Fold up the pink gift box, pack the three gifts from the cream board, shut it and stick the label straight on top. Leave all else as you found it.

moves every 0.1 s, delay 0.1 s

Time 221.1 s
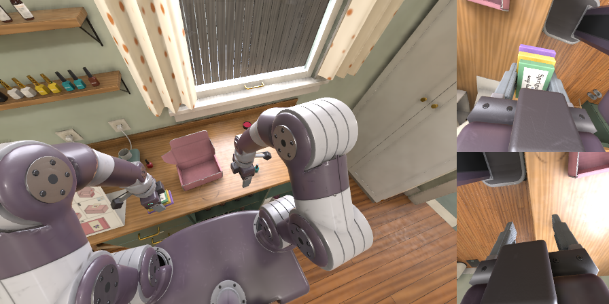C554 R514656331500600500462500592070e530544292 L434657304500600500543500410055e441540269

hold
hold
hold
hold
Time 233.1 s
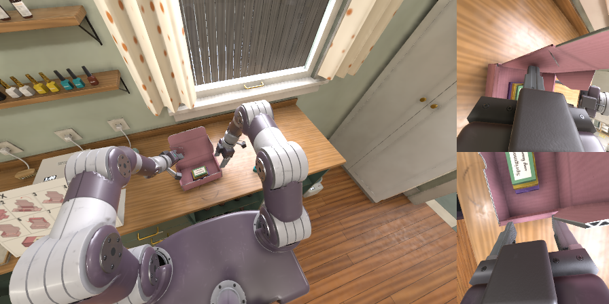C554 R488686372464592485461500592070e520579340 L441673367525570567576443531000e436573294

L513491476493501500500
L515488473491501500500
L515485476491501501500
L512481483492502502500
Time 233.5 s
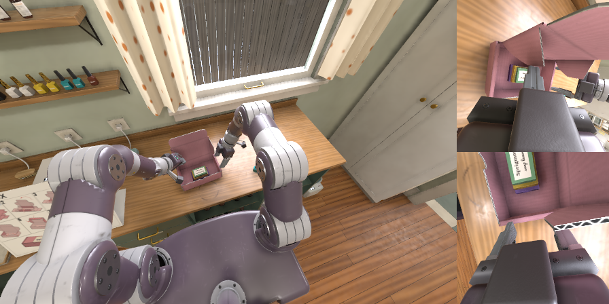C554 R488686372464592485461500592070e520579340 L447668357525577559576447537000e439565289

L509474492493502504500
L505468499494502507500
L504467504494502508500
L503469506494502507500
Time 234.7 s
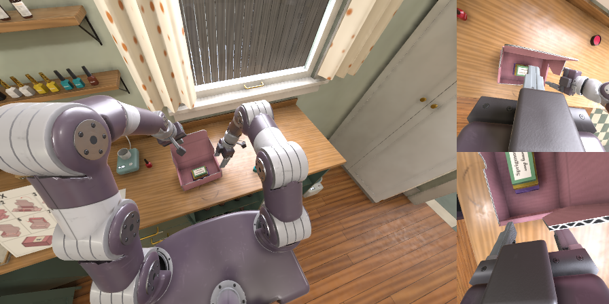C554 R487686372464592485461500592070e520579340 L448636366502590545590478539000e447539286

L491500529503500507500
L493504523502500506500
L496510515501500505500
L498516508501500503500
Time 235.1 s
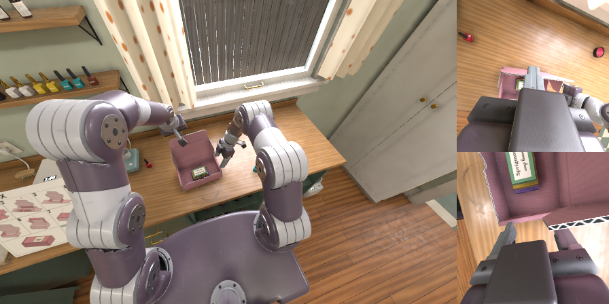C554 R488686372464592485461500592070e520579339 L445637378494588547591486538000e448544294

L499520503500500503500
L500516500
L500507499
hold
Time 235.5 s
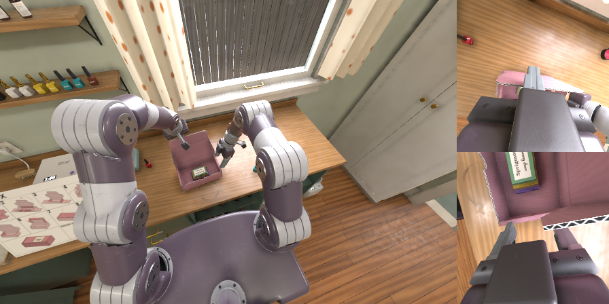C554 R487686372464592485461500592070e520579339 L445644379491588547592489538000e449548299

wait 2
L500500500
hold
L500501500
hold
L499500500
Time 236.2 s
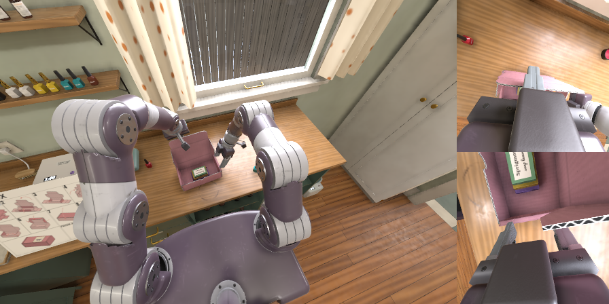C554 R488686372464592485461500592070e520579339 L445645379491588547592489538000e449548299

hold
hold
L504500492
L507500483500500501500
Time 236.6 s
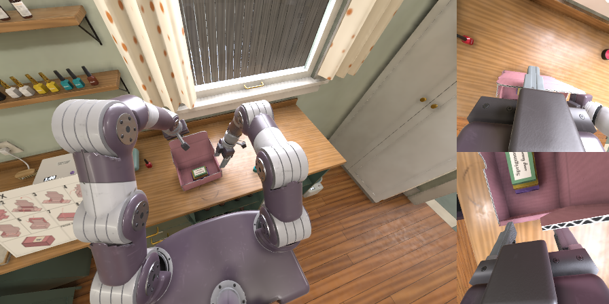C554 R488686372464592485461500592070e520579339 L445645379491588547592489538000e449548299

L509500477
L510501474499499501500
L511503472
L512505471498500501500
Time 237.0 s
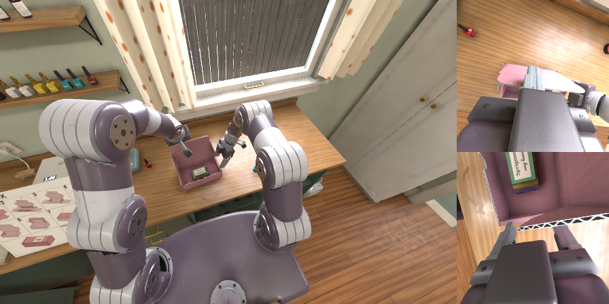C554 R488686372464592485461500592070e520579339 L449645370489588547592491539000e451544294

L514509468497500502500
L515514465496500502500
L514518466495500501500
L512522469493500500500
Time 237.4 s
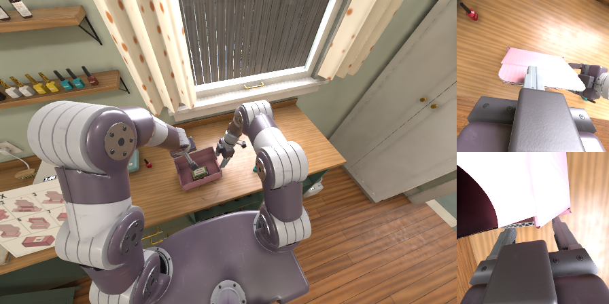C554 R488686372464592485461500592070e520579339 L454648356487589544592494539000e455542289

L511526471491500500500
L511528473490500499500
L510531476490500498500
L509533479490500497500
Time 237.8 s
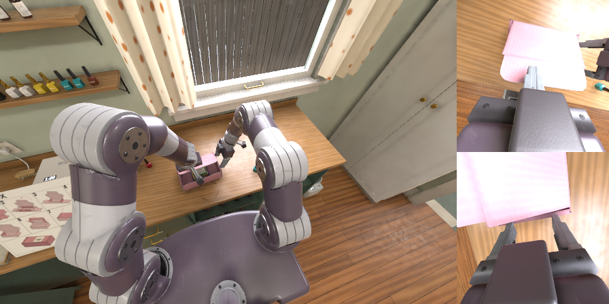C554 R487686372464592485461500592070e520579340 L460659343487593533592499539000e459544291

L507533482490501496500
L506532485491500496500
L504530488492500496500
L503529491493500496500
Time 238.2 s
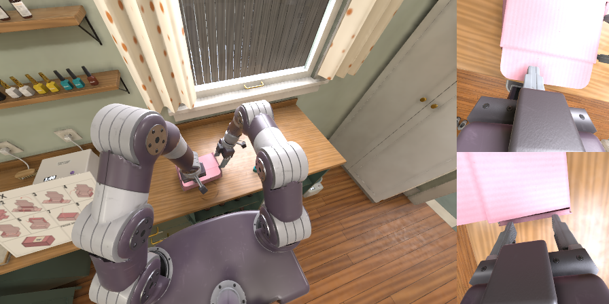C554 R487686372464592485461500592070e520579339 L463673335491598519592501539000e462551299

L503527493494500497500
L503525494496500498500
L502524494497500499500
L502523494498500499500
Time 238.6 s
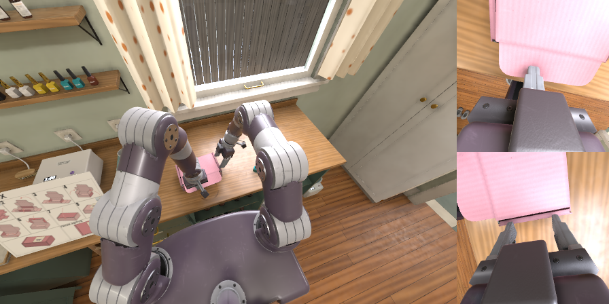C554 R487686372464592485461500592070e520579339 L465687331496599510592500539000e463563309

L502524495
L501527496
L500525498
L499522499
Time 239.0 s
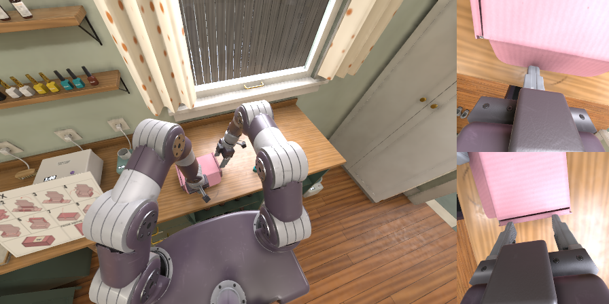C554 R487686372464592485461500592070e520579340 L465695330496600509592500539000e464570310

L499513501
hold
hold
L497495508
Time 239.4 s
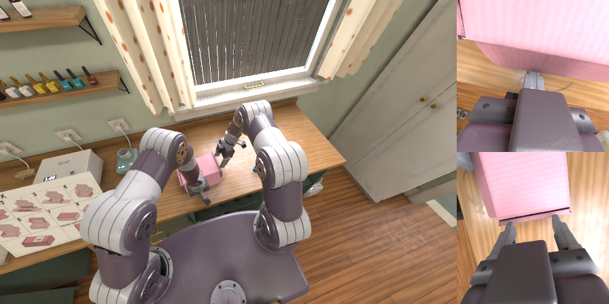C554 R487686372464592485461500592070e520579340 L465702329496600508592500539000e464576310

L495490513
L495486514
L496484512
L497480510
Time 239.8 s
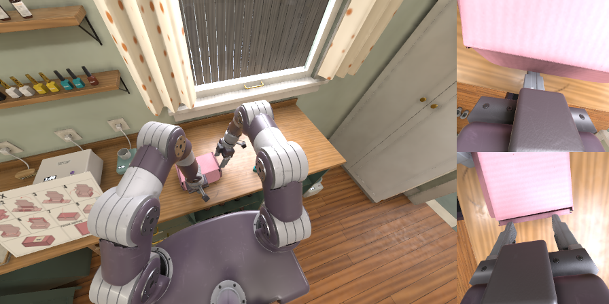C554 R487686372464592486462500592070e520579340 L464698333496600508592500539000e463573313

L497478508
L498479506
L498481505
L497485507
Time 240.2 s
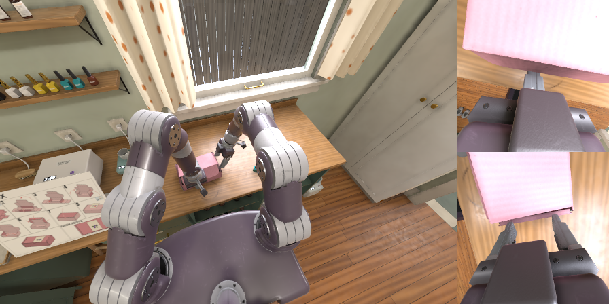C554 R487686372464592486462500592070e520579340 L463690335496600509592500539000e461565313

L496490510
L495495512502500501500
L495500512504500502500
L497503508504500501500
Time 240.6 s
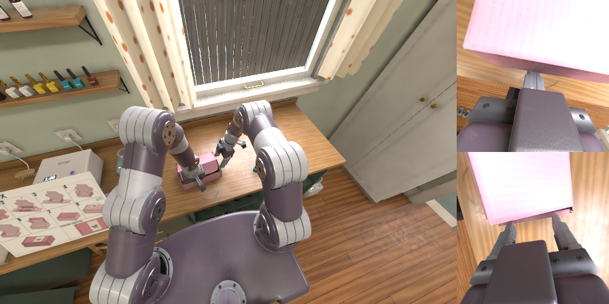C554 R487686372464592486462500592070e520579340 L461685339495599509592500539000e460562312

L499505504
L500506502
L500506502
hold
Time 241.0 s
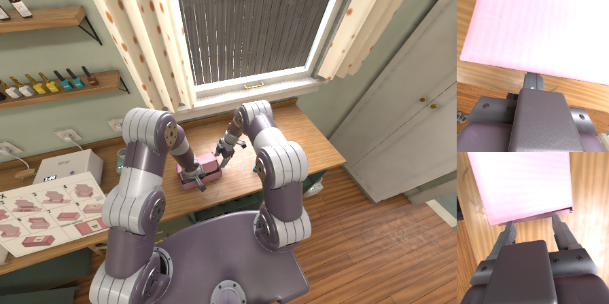C554 R487686372464592486462499592070e520579340 L461688341495599513592500539000e460564313

hold
R501499499500500499460
R502489501500500499460
R501477504501500499460
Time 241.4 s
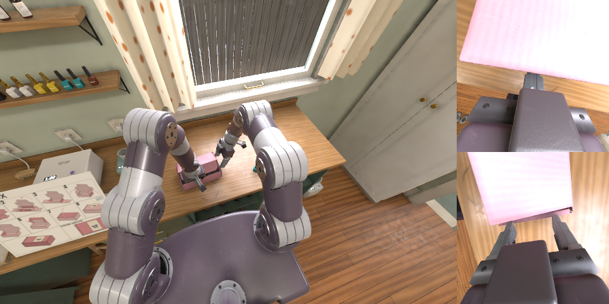C554 R488686372464592485462500592065e520579339 L461688341494599513592500539000e460564313

R500470505501500498466
R497471505
R495473505501499498500
R492479503501499497500
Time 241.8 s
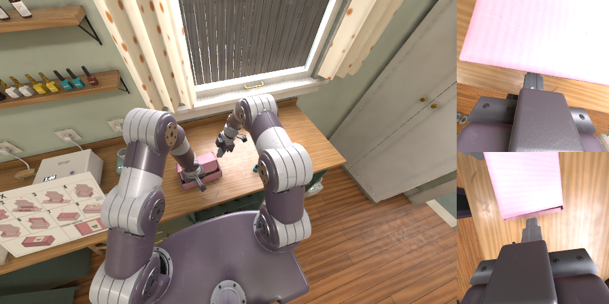C554 R488674374466593487462499593000e521571336 L461688341494599513592500539000e460564313

R489485501501500497500
R484492497501500497500
R479497494501500496500
R479500493501500496500
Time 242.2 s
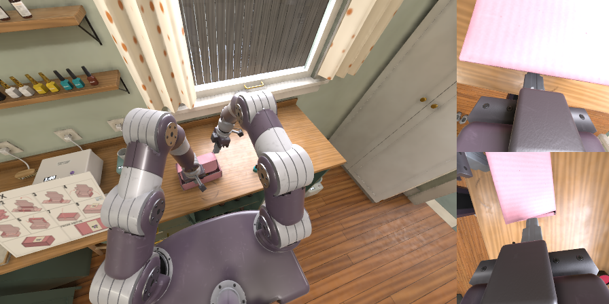C554 R483668374470595488462499592000e517567333 L461688341494599513592500539000e460564312

R481502493502500497500
R486505494501500498500
R492509495500500499500
R498514496
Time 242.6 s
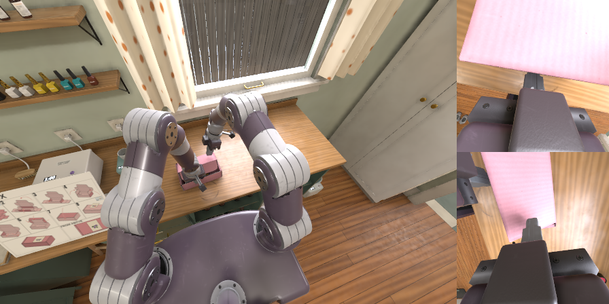C554 R474669371476596490462500592000e511568331 L461688341494599513592500539000e460564313

R501517496
R503517494
R503518492500500499500
R502511495
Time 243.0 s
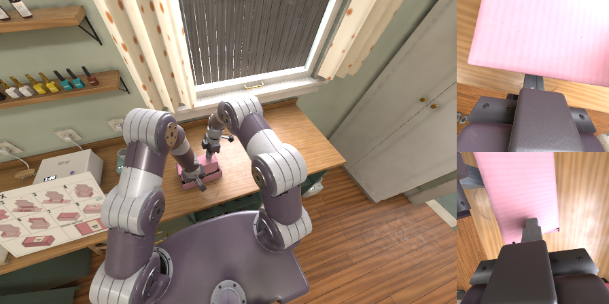C554 R474675370475596490462500592000e510571332 L461688341494599513592500539000e460564313

hold
hold
R501502498 L499497496500501500500
R501505497 L499491492
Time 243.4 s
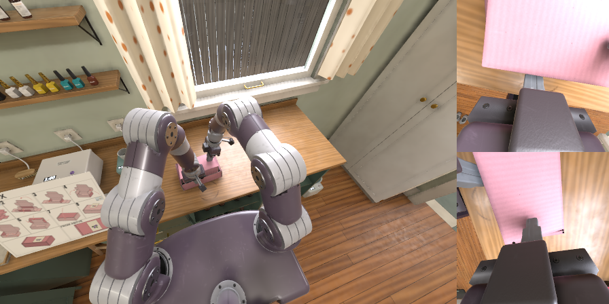C554 R475678368476597490462500592000e510572332 L461688341495599513592500539000e460564312

R501509496 L496486486499501500500
R501511496 L492484481498500500500
R501510497 L490486480498500499500
R500509498 L491488481498500499500
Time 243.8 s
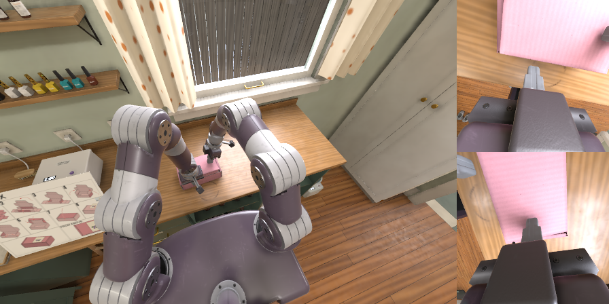C555 R475682367476597490462500592000e510574332 L459682335495599512592500538000e459558308

R500508498 L494494487
R500506499
hold
L500500499
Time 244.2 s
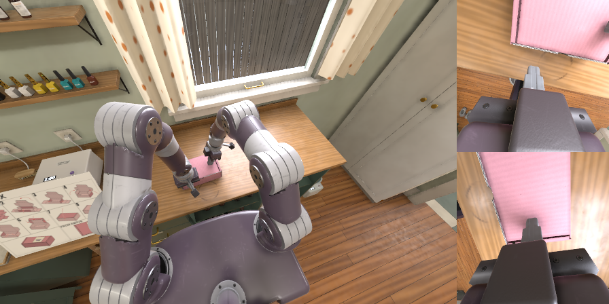C554 R476685367476597490462500592000e509576334 L457679331496599510592500538000e456554305

hold
R500502499
R500501499 L499499499499500501500
R501493500502500496500 L496496498496499504500
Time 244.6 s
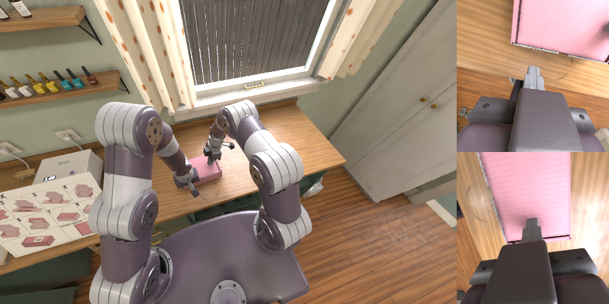C554 R475685367476597490462500592000e509576334 L457679331496599510592500538000e456555305

R502483500504500492500 L493492497493500507500
R502476500504500491500 L490492498492503505500
R504476498504500491500 L488493500492506499500
R508481493503500493500 L487494502494509494500
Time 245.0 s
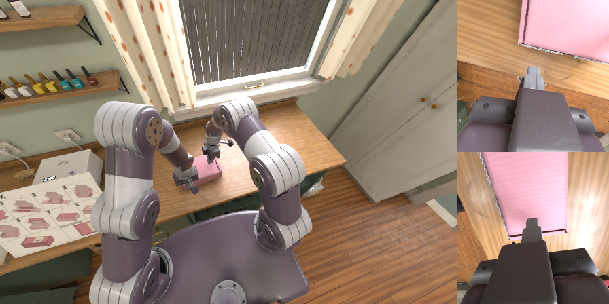C555 R476679367485599494462500592000e508570330 L454677330489599502593510536000e456554304

R512485488501500496500 L487494504497511492500
R521485480500500497500 L488495504503511494500
R529483473501500497500 L489495504509511497500
R534481467 L489495503512510500500
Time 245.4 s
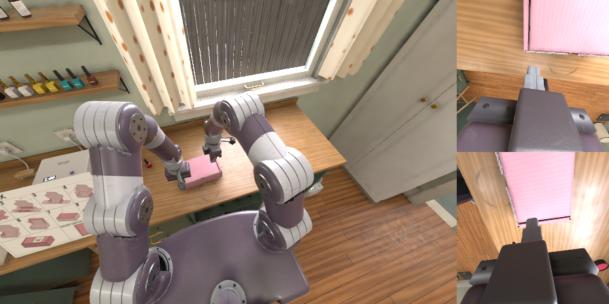C555 R483672362493600497462500593000e510562324 L448674332499600499598502522000e449553304

R536480465500500498500 L489495503514510501500
R535481467500500497500 L490495504515509502500
R532483469500499497500 L488496504514508504500
R532483469500500497500 L487495504514509505500e493498494
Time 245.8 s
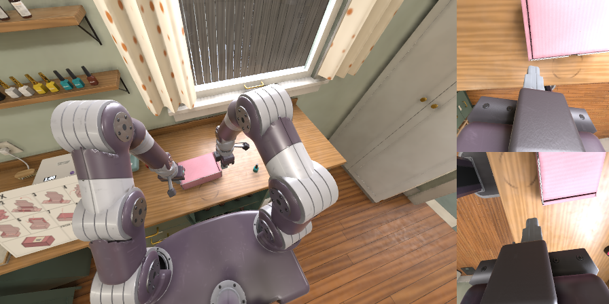C554 R497664348495600499462499592000e519551312 L443673334499598519600500507000e445550301

R533482469500500497500e519479471 L487495504514509506500
R529484472 L489495504515509506500
R523488478500500498500 L488495504515509507500
R514493486 L488496504514508509500
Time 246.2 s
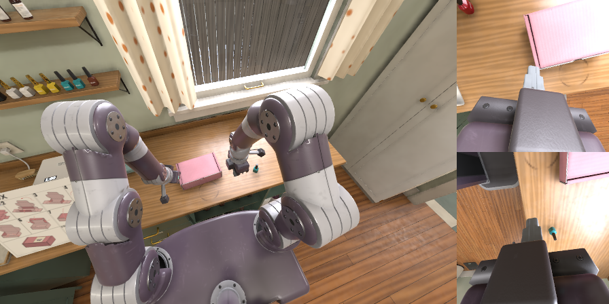C554 R511657336498600500462499592000e528543299 L438671337496591540600507494000e442550301

R505496494 L488496504514507509500
L488496504514507510500
L488496504514507511500
L489495504513507511500
